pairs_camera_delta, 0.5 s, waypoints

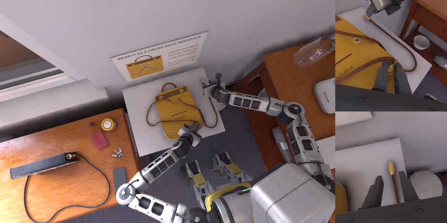R 232 -165 1048, -21 -45 87, 94 -33 6, 32. L 158 69 955, 49 -51 71, 78 61 -10, 13. Base. Camera 1065, 0 -16 -99

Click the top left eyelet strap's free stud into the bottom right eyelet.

R: position x=+0 y=+0 z=+0 | L: position x=-1 y=+2 z=+13 rotation rx=-0.1 ry=-0.1 rz=-0.1 grip=-13
